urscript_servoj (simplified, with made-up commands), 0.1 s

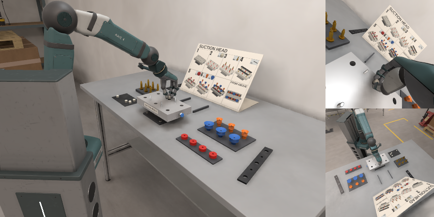R joints 50 3 119 21 0, 383 -367 95, 0 0 -100, 64 -77 0, 7, tips 15 36 124, 24 57 125, 6 58 125. Torso joints 480. Base. Camera -639 -385 511, 90 4 -43, 4 -100 -1
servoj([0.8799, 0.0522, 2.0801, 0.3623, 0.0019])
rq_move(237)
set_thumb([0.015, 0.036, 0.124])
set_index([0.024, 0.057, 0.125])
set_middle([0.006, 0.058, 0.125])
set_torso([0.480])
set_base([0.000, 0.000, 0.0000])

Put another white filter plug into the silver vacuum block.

servoj([0.8812, 0.0536, 2.0800, 0.3604, -0.0003])
rq_move(255)
set_thumb([0.016, 0.046, 0.121])
set_index([0.023, 0.052, 0.123])
set_middle([0.006, 0.054, 0.124])
